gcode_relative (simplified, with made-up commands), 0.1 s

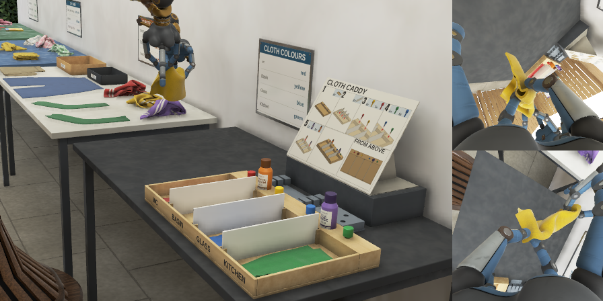R 609 -91 1159, 13 35 -93, 94 -34 0, 1, tips 0 -4 176, 141 0 160, 1 16 178, -139 0 161. L 747 8 1101, -9 -73 -68, 99 -12 0, 0, tips 0 4 175, 140 0 161, 0 -15 178, -139 0 161. Base. Camera -271 -2202 1521, 46 84 -29, 88 -48 3

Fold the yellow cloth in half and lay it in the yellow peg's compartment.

T1 G91 G1 X-0.3 Y2.4 Z-4.3 A1.6 B-0.5 C-1.0 S0.0
T2 G91 G1 X3.0 Y-0.2 Z4.3 A2.4 B-0.4 C-2.0 S0.0
